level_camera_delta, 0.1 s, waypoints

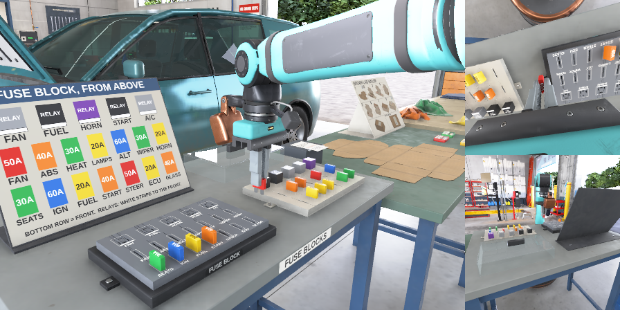R 56 251 687, 1 100 1, -68 1 -73, 8. Camera 354, 0 28 96, 100 -1 0

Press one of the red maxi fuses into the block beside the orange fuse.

R457502439499499501492
